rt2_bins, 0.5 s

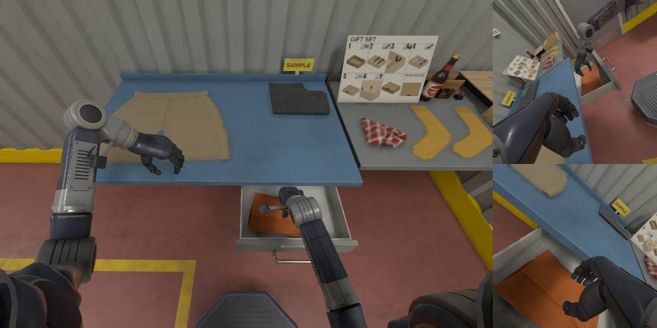R 448 -134 801, 0 -1 -100, 100 0 0, 45, tips 15 17 125, 21 77 126, 4 77 126, -12 77 122, -28 79 109. L 474 237 994, 0 0 -100, -18 98 0, 37, tips 15 -21 124, 21 -72 125, 4 -73 125, -12 -73 122, -27 -75 110. Base. Head 0 53. Camera 107 1 1508, 61 0 -80, 0 -100 0

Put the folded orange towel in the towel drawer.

0 136 137 100 129 128 101 136 128 128 128 128 128 128 128 128 128 128 128 128 128 128 128 128 128 128 128 128 128 159 128 128 128 128 128 128 128 128 128 128 128 128 128 128 128 128 128 128 128 128
